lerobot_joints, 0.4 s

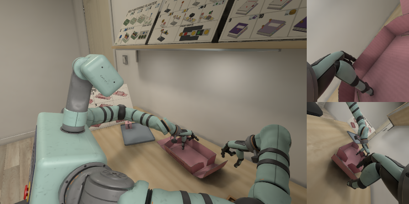R joints 79 56 -36 68 146 -103 -32, 626 -208 873, 0 17 -98, -1 98 17, 28, tips 13 12 105, 13 68 106, 5 37 62. L joints 84 46 -69 96 43 -68 90, 678 53 791, 33 -9 -94, -91 23 -34, 60, tips 13 10 103, 13 -88 104, 5 -37 63. Torso joints 113. Base. Camera 74 -505 1314, 51 79 -32, 84 -55 -2
{"right_j1.pos": 79.0, "right_j2.pos": 56.4, "right_j3.pos": -36.4, "right_j4.pos": 67.9, "right_j5.pos": 146.1, "right_j6.pos": -103.0, "right_j7.pos": -32.4, "right_grip.pos": 35, "right_thumb_x.pos": 12.8, "right_thumb_y.pos": 11.5, "right_thumb_z.pos": 104.6, "right_index_x.pos": 12.5, "right_index_y.pos": 67.7, "right_index_z.pos": 105.7, "right_middle_x.pos": 5.0, "right_middle_y.pos": 36.7, "right_middle_z.pos": 62.5, "left_j1.pos": 84.4, "left_j2.pos": 45.9, "left_j3.pos": -68.5, "left_j4.pos": 96.3, "left_j5.pos": 42.6, "left_j6.pos": -67.6, "left_j7.pos": 90.0, "left_grip.pos": 75, "left_thumb_x.pos": 12.5, "left_thumb_y.pos": 10.3, "left_thumb_z.pos": 103.3, "left_index_x.pos": 12.8, "left_index_y.pos": -88.4, "left_index_z.pos": 104.0, "left_middle_x.pos": 5.0, "left_middle_y.pos": -36.7, "left_middle_z.pos": 62.8, "t1.pos": 112.8, "forward.pos": 0.0, "left.pos": 0.0, "turn_left.pos": 0.0}

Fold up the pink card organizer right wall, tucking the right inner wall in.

{"right_j1.pos": 70.6, "right_j2.pos": 54.0, "right_j3.pos": -31.9, "right_j4.pos": 59.8, "right_j5.pos": 149.1, "right_j6.pos": -103.6, "right_j7.pos": -44.6, "right_grip.pos": 35, "right_thumb_x.pos": 12.9, "right_thumb_y.pos": 11.3, "right_thumb_z.pos": 104.6, "right_index_x.pos": 12.5, "right_index_y.pos": 67.9, "right_index_z.pos": 105.7, "right_middle_x.pos": 5.0, "right_middle_y.pos": 36.9, "right_middle_z.pos": 63.0, "left_j1.pos": 81.1, "left_j2.pos": 45.3, "left_j3.pos": -68.2, "left_j4.pos": 97.9, "left_j5.pos": 34.9, "left_j6.pos": -67.9, "left_j7.pos": 93.9, "left_grip.pos": 75, "left_thumb_x.pos": 12.9, "left_thumb_y.pos": 10.1, "left_thumb_z.pos": 103.6, "left_index_x.pos": 12.7, "left_index_y.pos": -88.7, "left_index_z.pos": 103.7, "left_middle_x.pos": 5.0, "left_middle_y.pos": -36.7, "left_middle_z.pos": 62.7, "t1.pos": 112.5, "forward.pos": 0.0, "left.pos": 0.0, "turn_left.pos": 0.0}
